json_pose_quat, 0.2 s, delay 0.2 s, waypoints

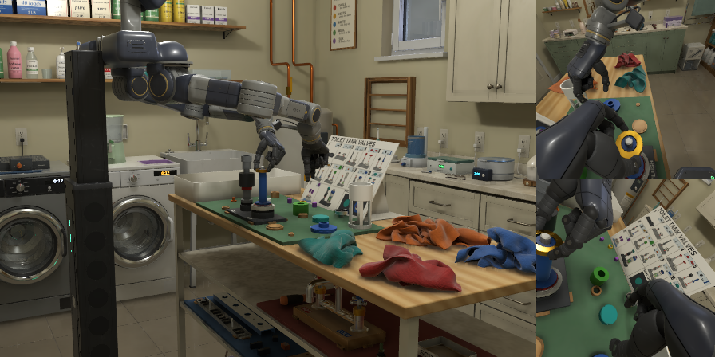R 540 -223 174, 0 0 -100, 72 70 0, 34, tips 15 13 124, 15 80 125, 6 43 74, -10 40 66, -22 39 59. L 444 -79 192, -47 -16 -87, -33 94 0, 26, tips 16 -19 124, 15 -74 125, 6 -45 63, -10 -43 56, -22 -42 51. Base. Camera -468 -1840 451, 46 87 -15, 88 -47 0
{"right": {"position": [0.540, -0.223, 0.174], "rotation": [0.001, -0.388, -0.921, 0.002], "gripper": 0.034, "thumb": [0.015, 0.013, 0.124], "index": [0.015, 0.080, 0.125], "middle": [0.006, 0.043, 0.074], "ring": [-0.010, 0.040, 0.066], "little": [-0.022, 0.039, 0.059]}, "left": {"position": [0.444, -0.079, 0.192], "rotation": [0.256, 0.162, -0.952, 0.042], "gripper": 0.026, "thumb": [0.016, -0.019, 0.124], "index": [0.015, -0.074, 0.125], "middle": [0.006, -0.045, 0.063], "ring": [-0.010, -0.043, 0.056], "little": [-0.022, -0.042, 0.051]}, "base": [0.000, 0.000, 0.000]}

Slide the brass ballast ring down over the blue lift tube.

{"right": {"gripper": 0.035, "thumb": [0.014, 0.012, 0.124], "index": [0.015, 0.081, 0.125], "middle": [0.006, 0.044, 0.073], "little": [-0.021, 0.039, 0.059]}, "left": {"position": [0.444, -0.079, 0.148], "rotation": [0.255, 0.164, -0.952, 0.042], "gripper": 0.012, "thumb": [0.017, -0.032, 0.122], "index": [0.017, -0.062, 0.123], "middle": [0.006, -0.044, 0.063], "ring": [-0.010, -0.042, 0.057], "little": [-0.022, -0.041, 0.051]}}
